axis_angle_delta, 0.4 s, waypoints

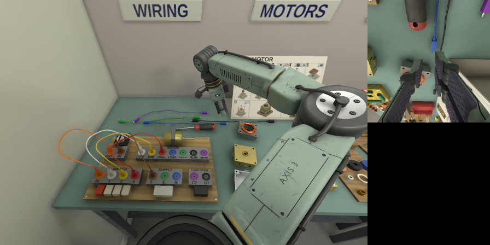R 749 -160 94, 1 -39 -92, 100 2 0, 19. Base. Camera 239 2 503, 73 2 -69, 2 -100 0

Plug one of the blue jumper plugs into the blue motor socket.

position: 1.3 -1.1 -3.4; rotation: -0.96 -0.14 -0.24 4.2
base: 0.0 0.0 0.0
